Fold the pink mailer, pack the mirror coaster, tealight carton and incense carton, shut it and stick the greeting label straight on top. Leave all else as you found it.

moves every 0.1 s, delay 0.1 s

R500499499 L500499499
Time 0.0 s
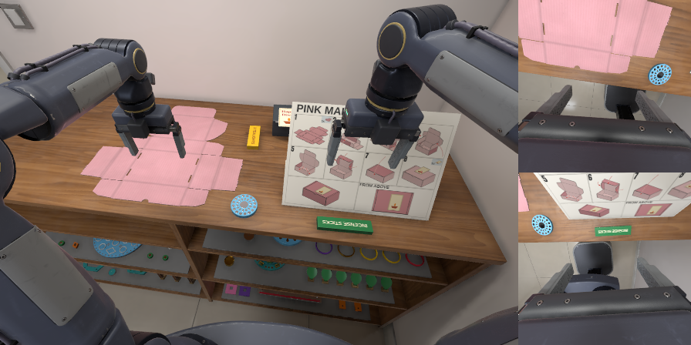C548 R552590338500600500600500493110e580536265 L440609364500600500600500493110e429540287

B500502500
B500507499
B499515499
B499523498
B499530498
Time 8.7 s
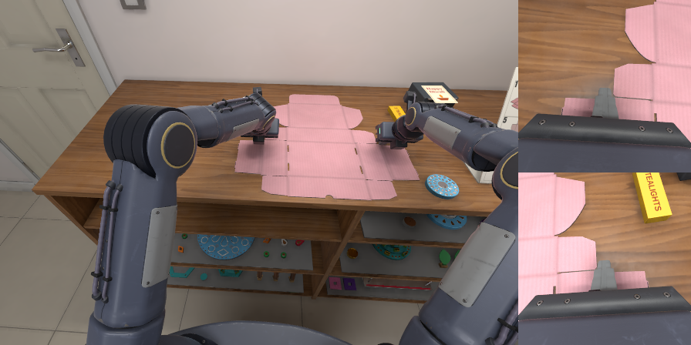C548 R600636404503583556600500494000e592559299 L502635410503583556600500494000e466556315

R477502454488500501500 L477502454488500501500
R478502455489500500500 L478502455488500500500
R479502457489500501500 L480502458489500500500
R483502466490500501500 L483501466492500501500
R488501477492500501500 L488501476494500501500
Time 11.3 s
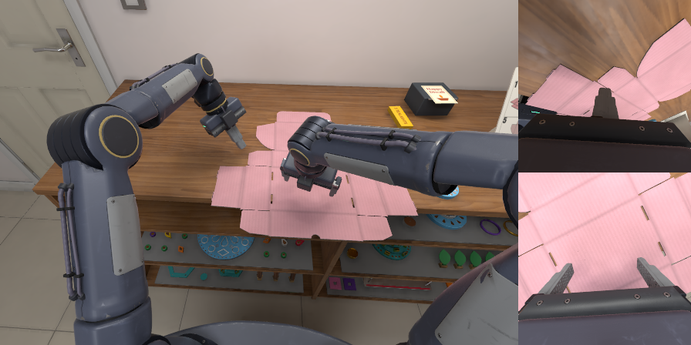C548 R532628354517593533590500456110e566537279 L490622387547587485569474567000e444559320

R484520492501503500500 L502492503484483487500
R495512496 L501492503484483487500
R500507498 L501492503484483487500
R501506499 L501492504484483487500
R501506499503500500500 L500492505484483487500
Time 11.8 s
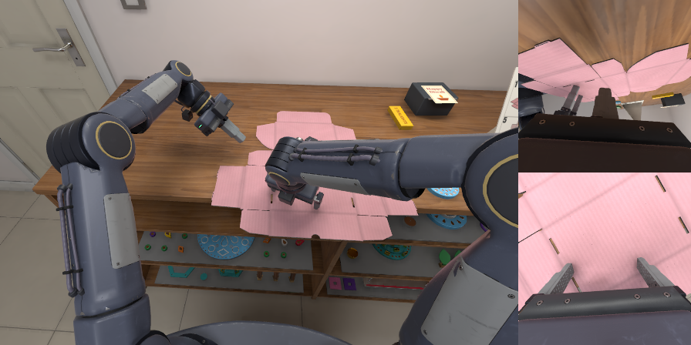C548 R526635351518592534588500452110e559538283 L491618389572566481537485592000e438566324

R501505499509500500500 L500492506484483487500
R501505499512500500500 L501492507484483487500
R501505499512500500500 L502494510485483487500
R500505499512499501500 L505501519488486490500
R500505499511499501500 L508506526492491493500
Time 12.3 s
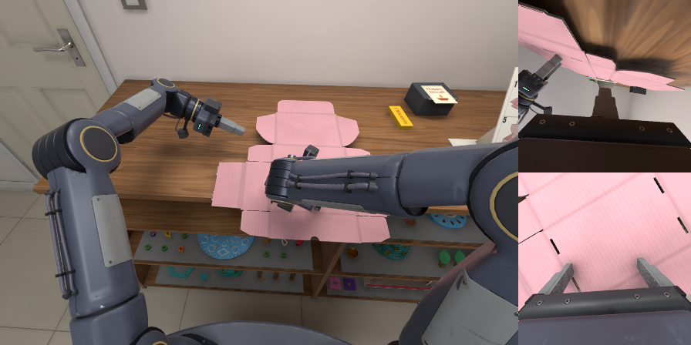C548 R526634351521583551588507453110e557536279 L491614395590542491505510599000e430569324

R501505500509499501500 L507505518
R501505500507500501500 L503501505499499499500
R501505500504499501500
R501506500501499501500
hold
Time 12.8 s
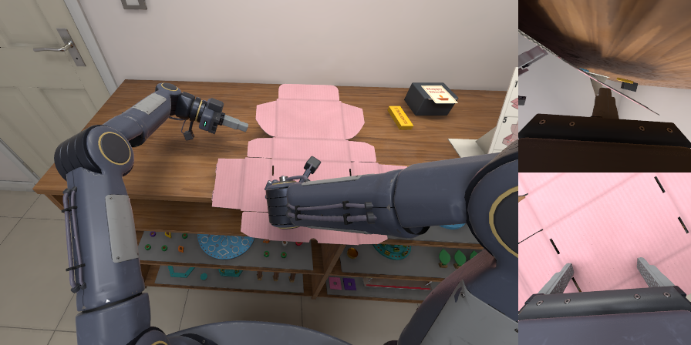C548 R526634351521575563588514455110e554535276 L493616401593537494500515599000e432576329

hold
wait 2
L501499500
L502499500
R501506501
hold
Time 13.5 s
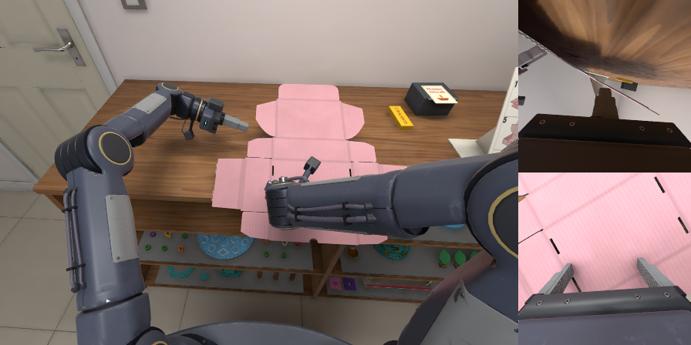C548 R526634351521575563588514455110e554535276 L493616401593537494500515599000e432576329

hold
L512511501
L525522503
L532523502500501500500
L532516499
L531510497
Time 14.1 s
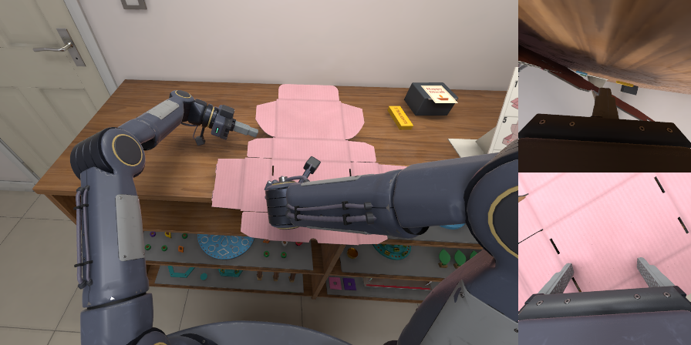C548 R526634351521575563588513455110e554535276 L502623402593537493501515599000e436580332

L525505496
L519502496
L514498496
R500506501499500501500 L507494497
R499506501499501500500 L502491497
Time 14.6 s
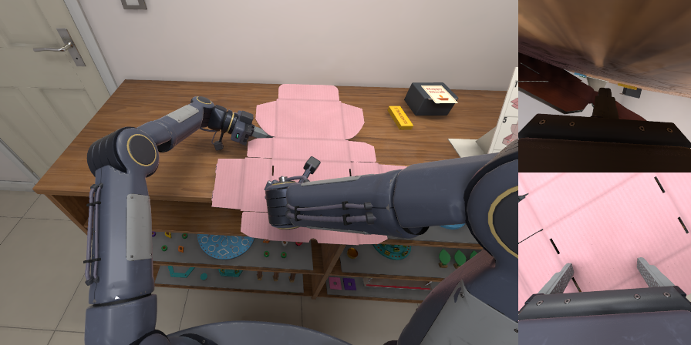C548 R526634351521575563588514455110e554535276 L515626401593537493501515599000e441580333

R498507501498501498500 L500493498
R498507501496501497500 L500497498
R499508502495501496500 L500500498
R499509501495501494500 L500501496501501500500
R499510501496501493500 L500499493502502500500
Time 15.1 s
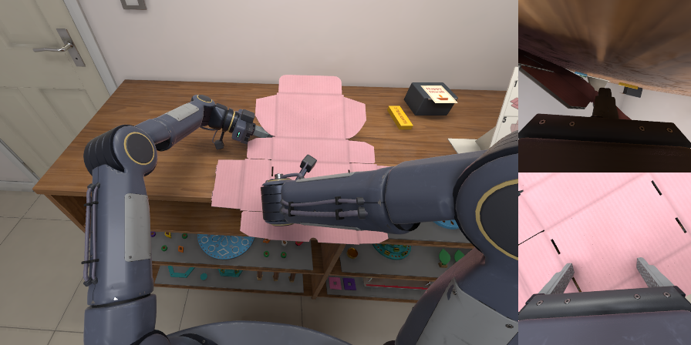C548 R525634351524576560587510453109e552535277 L515625400593537493501515599000e440578332

R499511501497500492500 L500496489503502500500
R499511500500500492500 L499490485505503499500
R499511500503500491500 L499486481507505499500
R499511500505500491500 L499486477508505500500
R499511500505499492500 L499488476507504499500
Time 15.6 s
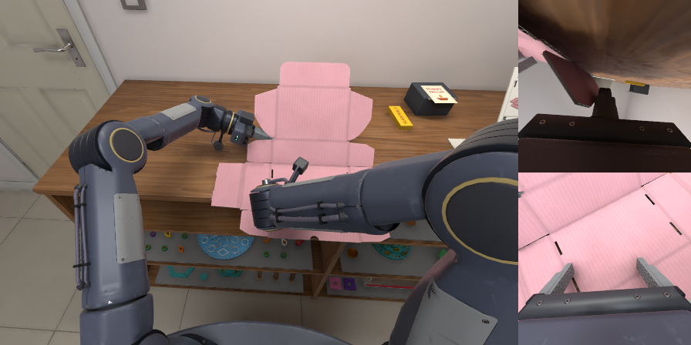C548 R525634351532570564587504451108e546536279 L515622394592537492506507600000e438573329

R499511500505499492500 L498492475504502499500
R499511499505500492500 L498496476501500500500
R501512498504500493500 L498499477e487487486
R501512498503499493500 L498502479499499500500
R501512499502499494500 L498505479499498500500
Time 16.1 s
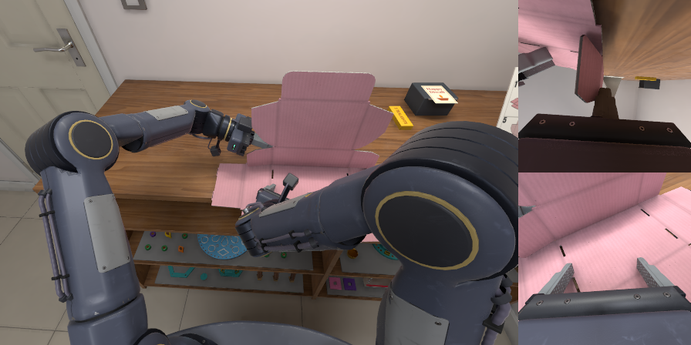C548 R525634351540553575587504451109e535538279 L514618381592537492509499600000e432564321

R501512499501499495500 L498507480499499501500
R501512498499499496500 L498510480499500505500
R501514498496500497500 L498512482499500508500
R502512500496500498500 L499513484499500509500
L500512489500500509500
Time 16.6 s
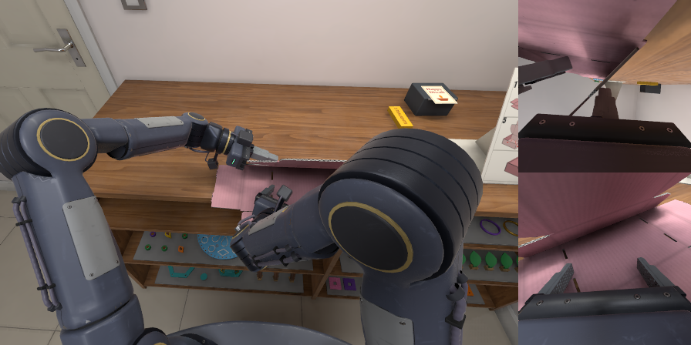C548 R525634351543542580587503451110e528540280 L514622372591542496505499600000e429558315

L500510492500500507500
L500506494
L500498499498502497500
R502512498495500502500 L500490505498503492500
R502512498493500503500 L501487511498503491500
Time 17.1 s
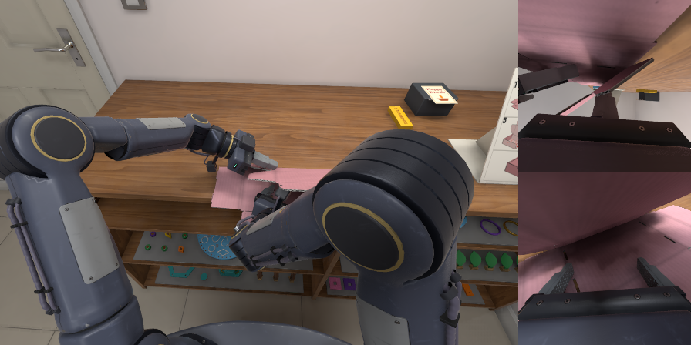C548 R525634351544541580588501452110e527541280 L514625370588547497504499600000e430556313

R503512499490500505500 L501488516499502493500
R504512500485500508500 L502490519499502496500
R504512500482500510500 L502493520
R504512500480500511500 L503496521500502500500
R503511499479500511500 L503499522
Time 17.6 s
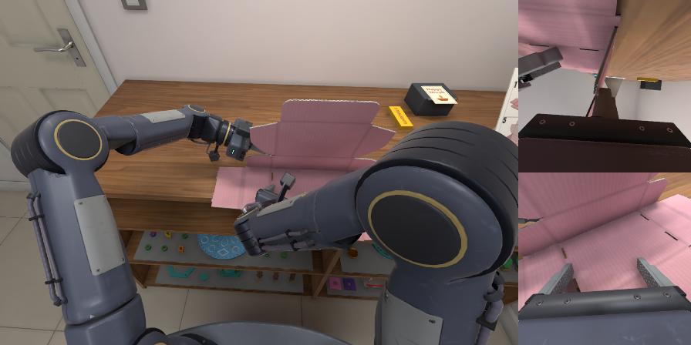C548 R525634351540557572588500452110e537538280 L514619379592538492508500600000e431563320

R503510499478500512500 L503503524499500500500
R504510500478500512500 L502507524497498500500
R503509500479500512500 L502511523494497500500
R503508500481500510500 L501513521493496501500
R503508500487500507500 L501514517493495501500
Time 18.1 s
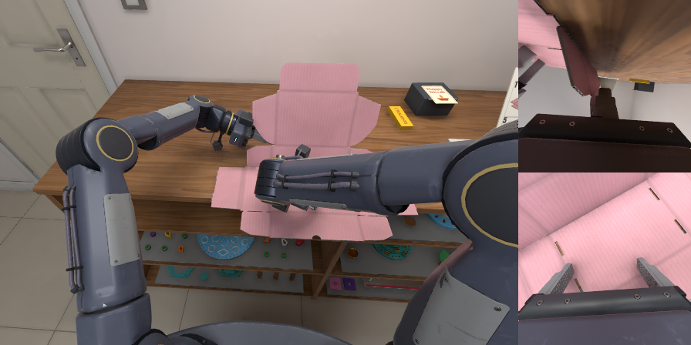C548 R525635351525586545587500452110e554537281 L515621392592537491508505600000e437572328

R503507500493500504500 L501512512494496500500
L501507506
L501502501499499500500
hold
hold
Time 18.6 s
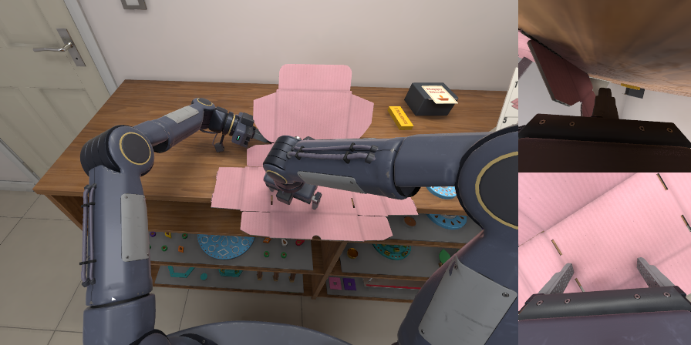C548 R525635351518593533588500452110e558538283 L515627398593537492503514599000e439578332

R510491501492492509460 L475490503
R517477503485484518460 L452480503502501501500
R522475507487478524460 L453480490511506504500
R525483510490475525500 L466486473519511506500
R526497513493476524460 L485494459526515509500
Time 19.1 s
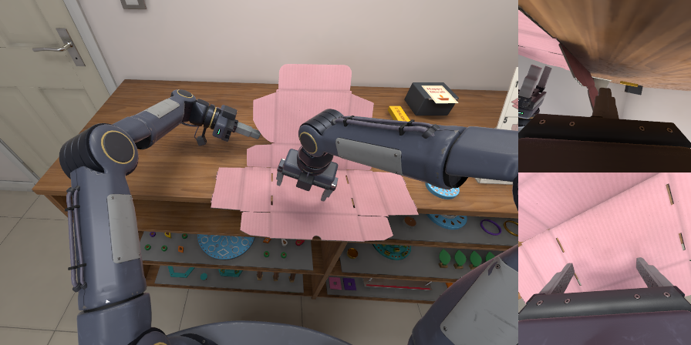C548 R531629353492598518594514470100e573539280 L500620397591540492506508600000e433574327

R523511514494479521460 L503502448532518511500
R515519510496487514460 L514506443535520512500
R505520503499495505460 L515507443535519512500
R500513499500499501460 L514506443535520512500
R499505498500500500469 L513506445534520512500
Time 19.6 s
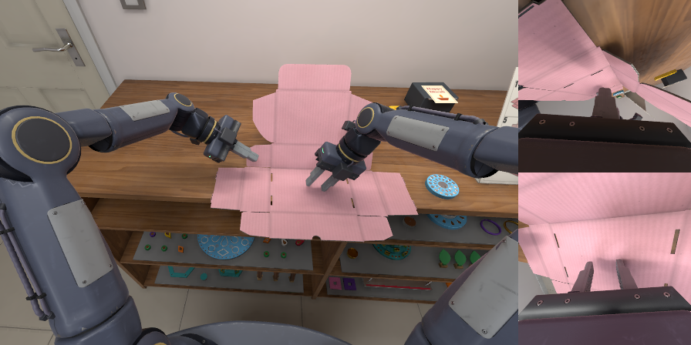C548 R540634358459591502591541496031e585548289 L501621370579562495540456580000e427552306

L515506445535520512500
L515505445535519512500
L515505445534519512500
L516505446533519512500
L513504456528516509500
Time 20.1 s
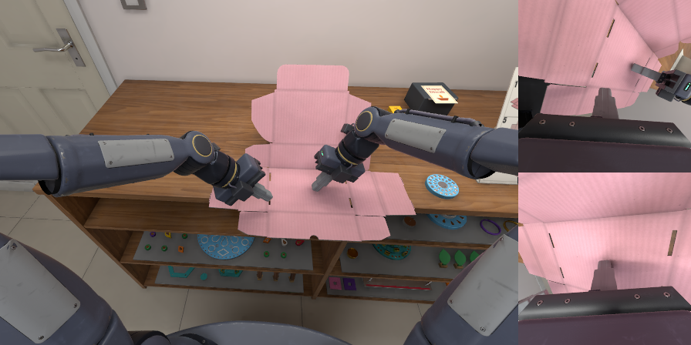C548 R540635358459591502591541496000e586548290 L509625340564575515572434520000e427539282

L509502469520511506500
L507503475516509506500
L507503475516509506500
R500500499 L507504480513507504500
R500501499 L506507487508504502500
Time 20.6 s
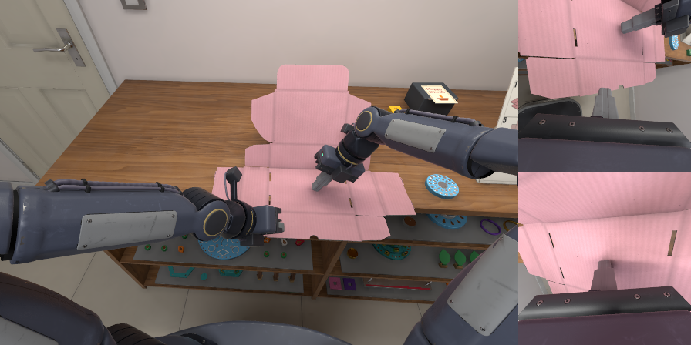C548 R540635359459591502591541496000e586548290 L514627322559574533581446476000e428535268

R500503499 L506510493504503502500
R500503499 L506511494503502502500
R500504499 L505511494504502501500
R500505499 L505511493504503501500
R500506499 L504510495504502501500
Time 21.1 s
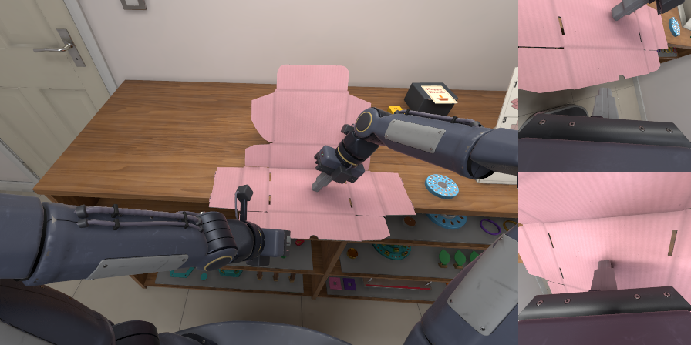C548 R540635359459591502591541496000e586548290 L518632318559572537581452465000e438533267

R500507499 L504510495504502501500e530497491
R500507499 L504509496504502502500e527498491
hold
R500507499 L500501499501500500500
hold
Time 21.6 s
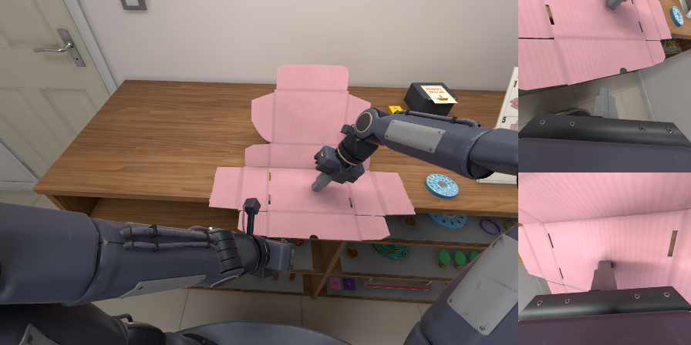C548 R540636359459591502591541496000e586548291 L520637316558571539580457459000e451531264

hold
hold
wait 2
L499500501
hold
hold
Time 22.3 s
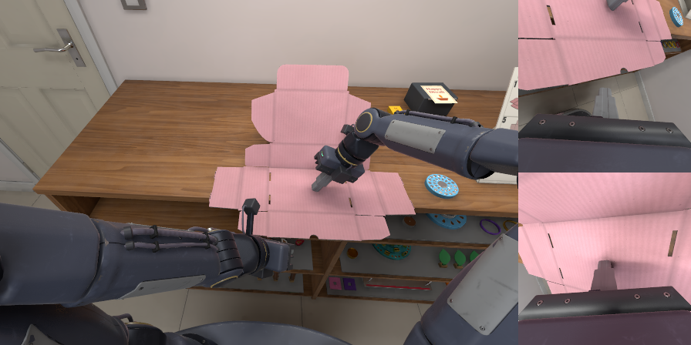C548 R540636359459591502591541496000e586548291 L520637316558571540580457459000e451531264

L501501500
L504508506
L508515512
L509515513
L509508511
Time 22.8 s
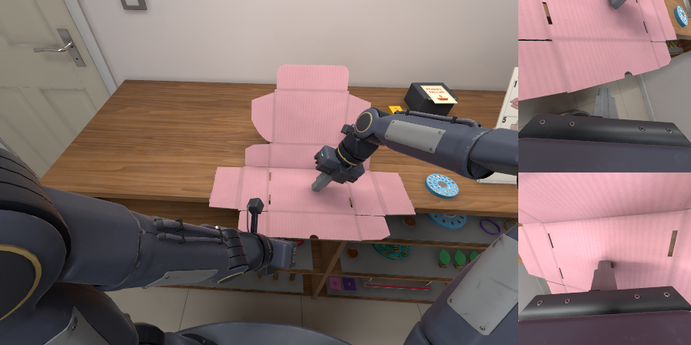C548 R540636359459591502591541496000e586548291 L522641319558571540580457459000e459532268

L505492507
L501478503
L500477503499500500500
L500481506498501500500
L500482509497501500500
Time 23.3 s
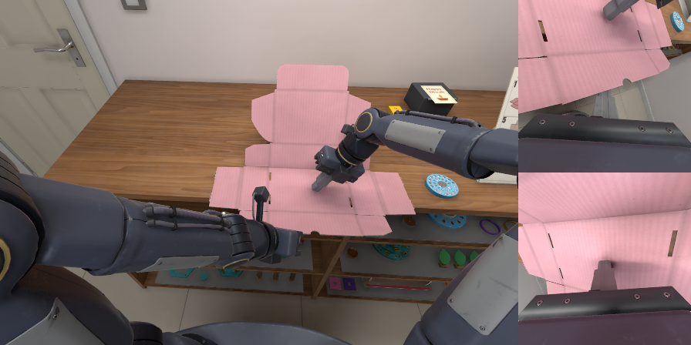C548 R540636359459591502591541496000e586548291 L524635322558572538580457460000e454532270

L501483511
L501484513498500501500
L501486513497501501500
L500486514497501501500
L501487517497501501500
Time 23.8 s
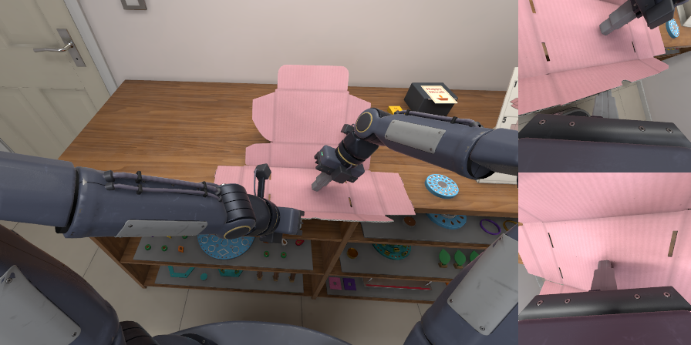C548 R540636359459591503591541496000e586548291 L524627328558575533580456461000e437535279

L502487520496501501500
L502491522495501502500
L502495524495501502500
L501501525495501502500
L501507525495501503500
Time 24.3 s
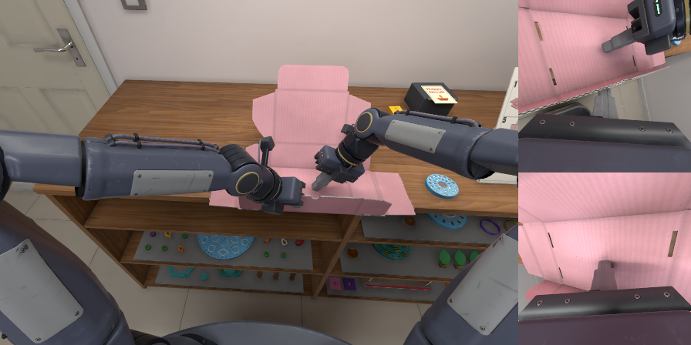C548 R540636359459591503591541496000e586548291 L525623339555579525581455463000e433539288

L501513521497501503500
L501517518498501503500
L500515511
L500510505
L500501496500499500500
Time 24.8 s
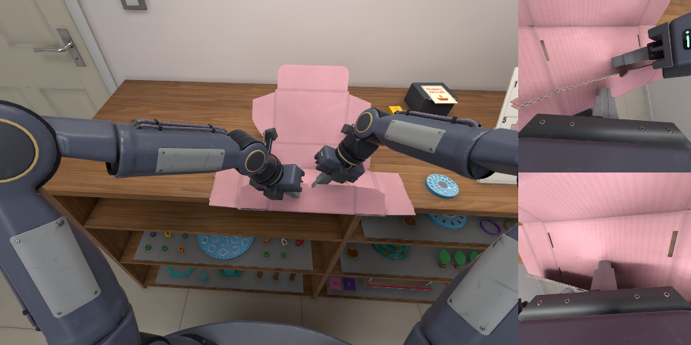C548 R540636359459591503591541496000e586548291 L526628348553582521582457464000e435544299

L499490485501499499500
L498486475503500497500
L498489471505499497500
L499496470506498497500
L499502469506499497500
